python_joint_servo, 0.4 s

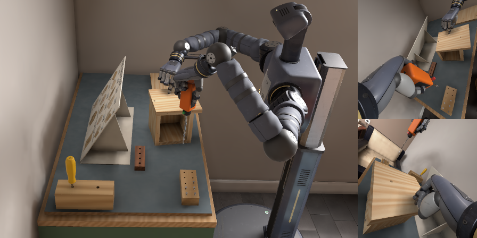R joints 79 54 -78 110 117 -35 -36, 502 -55 193, 13 46 -88, 22 85 48, 0, tips 21 44 80, 17 48 125, 6 44 74, -10 40 66, -22 38 60. L joints 125 74 -81 107 112 -88 4, 428 311 387, 1 -2 -100, -80 60 -2, 36, tips 15 -19 124, 24 -69 125, 6 -69 126, -10 -42 56, -22 -42 51. Torso joints 691. Base. Camera 443 1512 1093, 0 -83 -55, -100 -5 8
right.servo_j([1.373, 0.939, -1.361, 1.918, 2.043, -0.609, -0.634])
right.gripper.move(0.000)
right.move_thumb(0.021, 0.044, 0.080)
right.move_index(0.017, 0.048, 0.125)
right.move_middle(0.006, 0.044, 0.074)
right.move_ring(-0.010, 0.040, 0.066)
right.move_little(-0.022, 0.038, 0.060)
left.servo_j([2.175, 1.293, -1.422, 1.860, 1.959, -1.544, 0.075])
left.gripper.move(0.036)
left.move_thumb(0.015, -0.019, 0.124)
left.move_index(0.024, -0.069, 0.125)
left.move_middle(0.006, -0.069, 0.126)
left.move_ring(-0.010, -0.042, 0.056)
left.move_little(-0.022, -0.042, 0.051)
torso.move(0.691)
base.move(0.000, 0.000, 0.000)

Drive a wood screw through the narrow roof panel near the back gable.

right.servo_j([1.363, 0.927, -1.373, 1.907, 2.033, -0.607, -0.639])
right.move_index(0.015, 0.049, 0.125)
right.move_middle(0.006, 0.044, 0.075)
right.move_ring(-0.010, 0.041, 0.066)
left.servo_j([2.175, 1.012, -1.443, 1.765, 1.908, -1.471, 0.245])
left.gripper.move(0.021)
left.move_thumb(0.018, -0.053, 0.113)
left.move_index(0.022, -0.052, 0.120)
left.move_middle(0.005, -0.050, 0.118)
left.move_ring(-0.010, -0.042, 0.057)
left.move_little(-0.021, -0.042, 0.051)
